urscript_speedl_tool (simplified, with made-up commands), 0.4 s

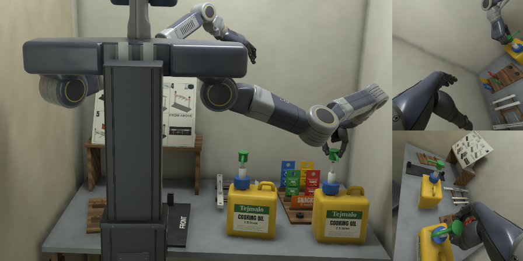R 480 543 1639, 1 100 -3, -72 2 69, 26, tips 16 25 125, 24 66 125, 6 66 125, -11 43 57, -22 41 52. L 158 277 1855, 9 93 36, -97 16 -17, 96, tips 15 12 123, 21 -106 124, 4 -106 125, -13 -107 122, -28 -104 102. Base. Camera 859, 1 28 96, 100 -2 0

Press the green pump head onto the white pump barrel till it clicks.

right: speedl(in_tool([-0.002, 0.003, 0.030, 0.02, -0.01, -0.01]), a=5)
right: rq_move(224)
right: set_thumb([0.000, 0.000, 0.000])
right: set_index([0.000, 0.000, 0.000])
right: set_middle([0.000, 0.000, 0.000])
right: set_ring([0.000, 0.000, 0.000])
right: set_little([0.000, 0.000, 0.000])
left: speedl(in_tool([0.000, 0.000, 0.000, 0.00, 0.00, 0.00]), a=5)
left: rq_move(0)
left: set_thumb([0.000, 0.000, 0.000])
left: set_index([0.000, 0.000, 0.000])
left: set_middle([0.000, 0.000, 0.000])
left: set_ring([0.000, 0.000, 0.000])
left: set_little([0.000, 0.000, 0.000])
set_base([0.000, 0.000, 0.000])
